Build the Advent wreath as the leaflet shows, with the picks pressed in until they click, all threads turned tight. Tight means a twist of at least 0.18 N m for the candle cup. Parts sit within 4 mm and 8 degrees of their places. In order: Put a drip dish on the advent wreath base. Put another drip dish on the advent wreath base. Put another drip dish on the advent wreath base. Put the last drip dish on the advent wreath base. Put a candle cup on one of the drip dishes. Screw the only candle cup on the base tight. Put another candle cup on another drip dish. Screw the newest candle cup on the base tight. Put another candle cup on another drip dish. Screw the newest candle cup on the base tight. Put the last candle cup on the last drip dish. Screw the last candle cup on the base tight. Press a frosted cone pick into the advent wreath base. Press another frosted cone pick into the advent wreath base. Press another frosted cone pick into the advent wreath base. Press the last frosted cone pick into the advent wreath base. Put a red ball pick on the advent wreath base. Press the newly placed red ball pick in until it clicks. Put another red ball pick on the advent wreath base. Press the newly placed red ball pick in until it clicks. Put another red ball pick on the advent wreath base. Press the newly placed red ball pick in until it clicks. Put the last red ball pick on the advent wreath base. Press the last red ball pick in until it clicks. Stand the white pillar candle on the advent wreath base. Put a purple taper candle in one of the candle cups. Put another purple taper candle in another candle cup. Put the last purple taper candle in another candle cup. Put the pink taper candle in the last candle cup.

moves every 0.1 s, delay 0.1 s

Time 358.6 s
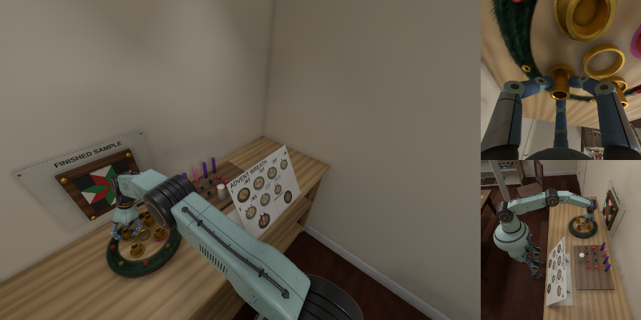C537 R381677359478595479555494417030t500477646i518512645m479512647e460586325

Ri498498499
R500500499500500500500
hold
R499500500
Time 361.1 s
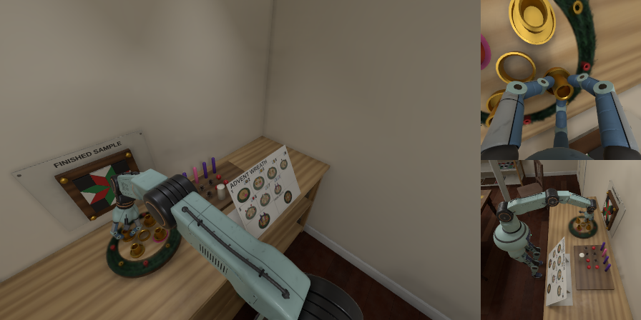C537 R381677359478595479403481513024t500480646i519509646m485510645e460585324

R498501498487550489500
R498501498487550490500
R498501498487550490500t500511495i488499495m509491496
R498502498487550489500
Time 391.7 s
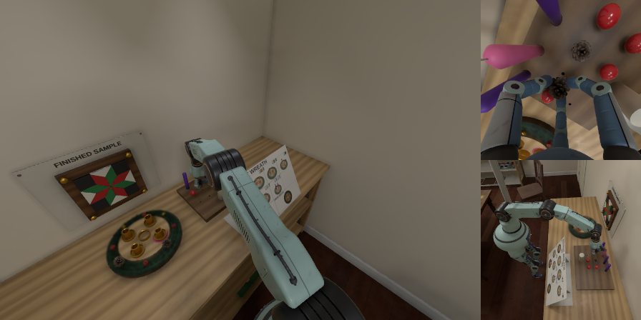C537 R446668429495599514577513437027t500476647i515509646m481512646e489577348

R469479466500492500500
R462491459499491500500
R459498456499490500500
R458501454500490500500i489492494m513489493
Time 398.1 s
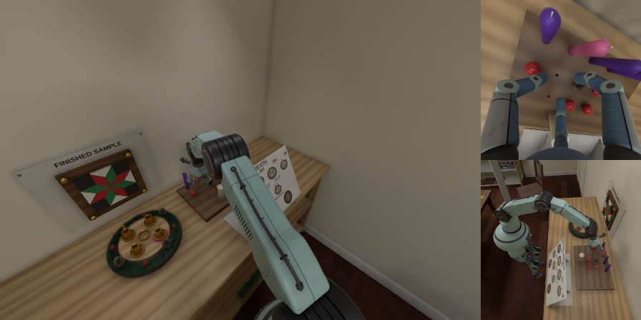C537 R451667434488596527572490569048t500468647i528516647m473516646e493569347

R524508527503486496500
R514512516501494498500
R506514507
R501513501
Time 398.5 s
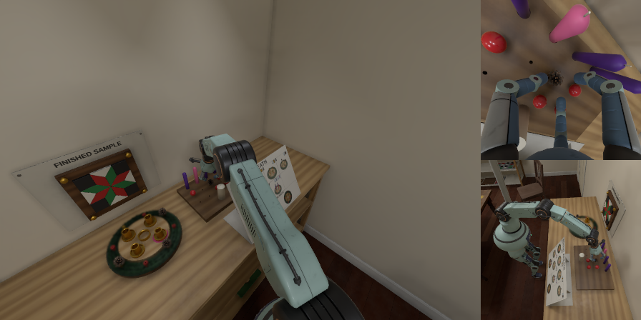C537 R458671442488595527561485578048t500468647i528516647m473516646e497575352

hold
hold
R500500500
hold
R500504500
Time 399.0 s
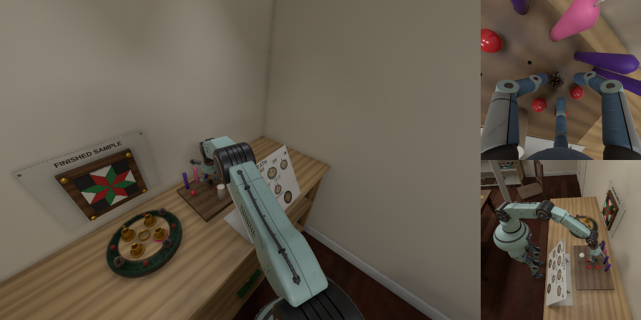C537 R458673442488595528561485578048t500468647i528516647m473516646e497577352

R500509499
R500514498
R501517498
R501517499
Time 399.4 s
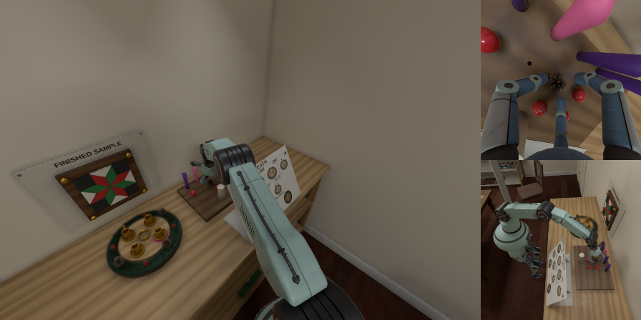C537 R458678442488595527561485578048t500468647i528516647m473516646e496580353

R500514500
R500509500
R500504500
hold
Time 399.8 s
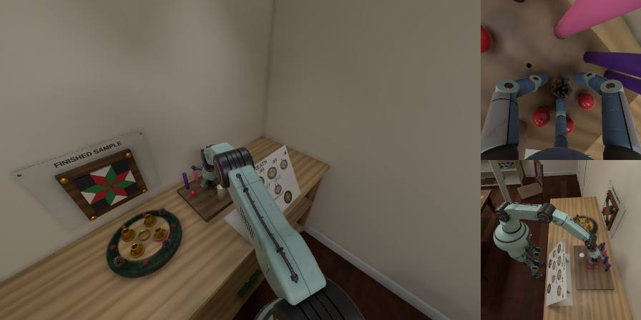C537 R458683441488595527561485578048t500468647i528516647m473516646e496583353

hold
Rt500505500i496498500m503498500
hold
Rt500505500i496498500m503498500
Rt500505500i496498500m503498500
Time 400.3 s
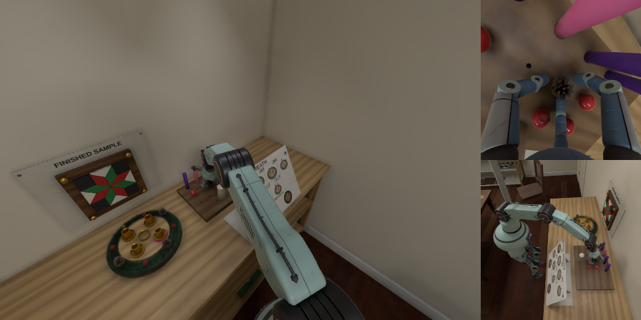C537 R458683441488595528561485577041t500472647i525514647m475515646e496583354

Rt500505500i496498500m503498500
Rt500505500i496498500m503498500
Rt500505500i496498500m503498500
Rt500505500i496497500m503498500
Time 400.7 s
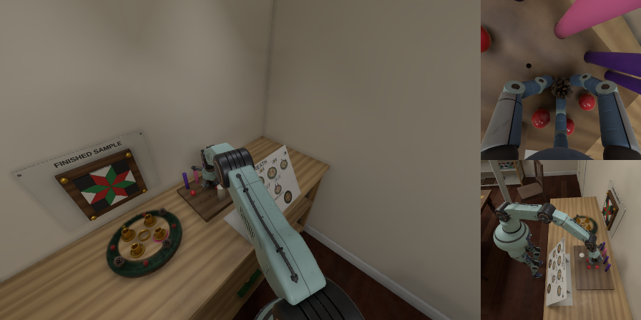C537 R458683441488595528561485578032t500477647i521512647m478513646e496583354

Rt500501500i499499500m500500501
Rt500506497i492495496m507496497
Rt500512494i484491492m515491493
Rt500517492i479488488m521488489
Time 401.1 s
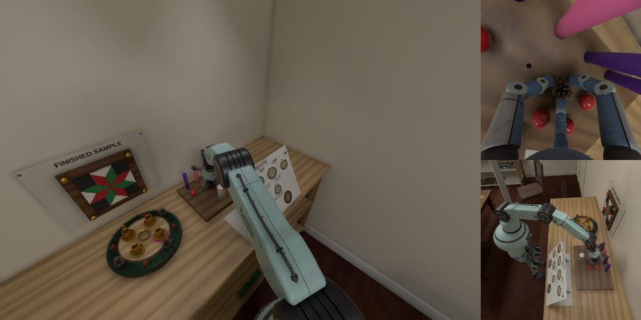C537 R458683441488595528561485577031t500478647i520512647m478512647e496583354

R500498500m519489489
R500490500i481488489m519489490
R499479499
R497465497
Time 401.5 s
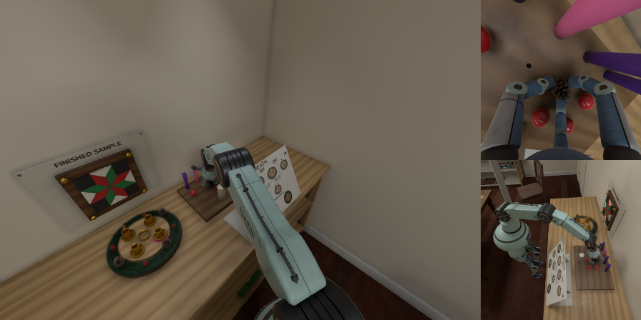C537 R458680441488595528561485577027t500480646i519512646m480511646e496580353

R493456494
R481454485500497500500
R469458475500494500500t500511495i488491494m513493494
R460471468500492500500
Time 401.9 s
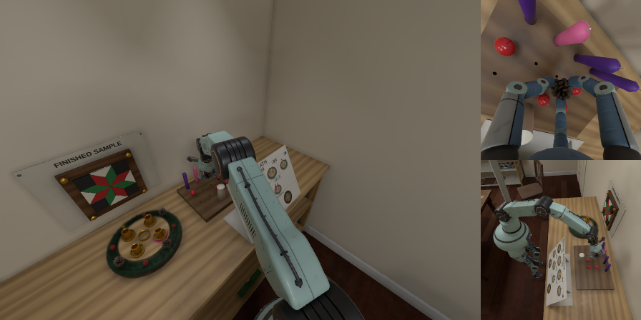C537 R454664438488595528560485578027t500480646i519512646m480511646e495569349

R455484464499492500500
R451494462499491500500
R450500461500490500500
R451504461500491500500
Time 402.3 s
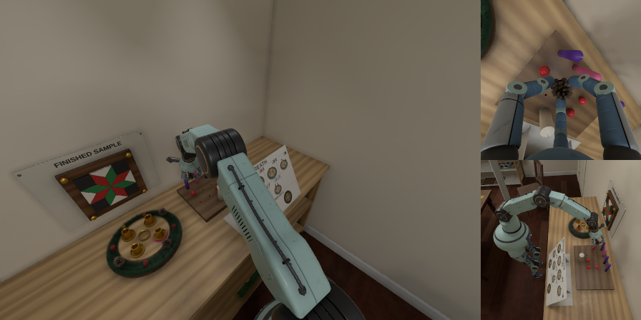C537 R432656421484595526548485586028t500479646i519511646m480511646e486560338

R451505461499491500500
R451505462499491500500
R450505461500490500500
R450506460500490501500
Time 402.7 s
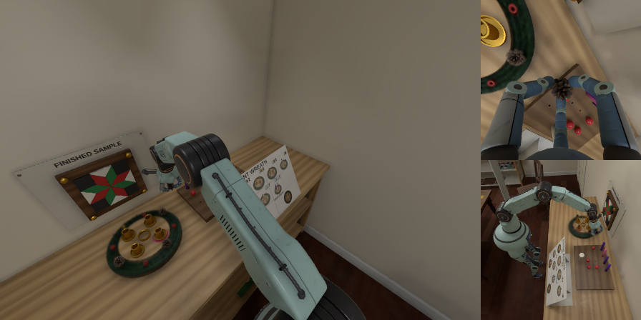C537 R414658406481596523538485591028t500479646i519511646m480512646e478561332

R451506461500491501500
R452506462500491500500
R451507462500491500500
R452510462500491501500
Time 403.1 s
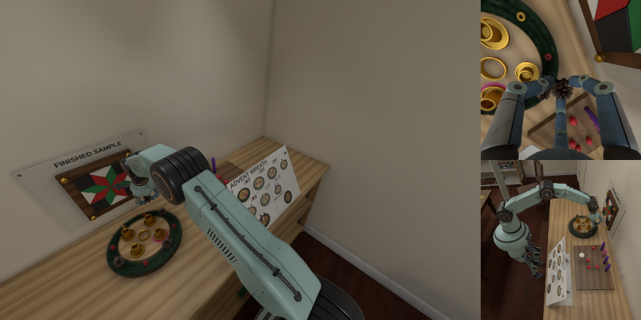C537 R392660389478595521524485596028t500479646i519511646m480512646e468566325

R454513463499491501500
R462517470500494500500i487490493m514492493
R473521479500497500500t500513494i486489492
R486522489
